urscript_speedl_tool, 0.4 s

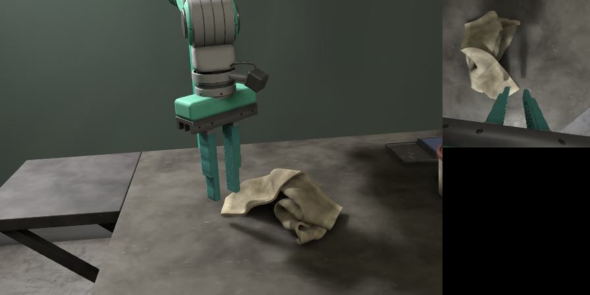R -19 338 706, 1 100 1, -78 1 -62, 31. Camera 389, -2 35 94, 100 7 0

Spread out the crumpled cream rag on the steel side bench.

speedl(in_tool([-0.001, 0.000, 0.089, 0.00, 0.00, 0.00]), a=5)
rq_move(193)
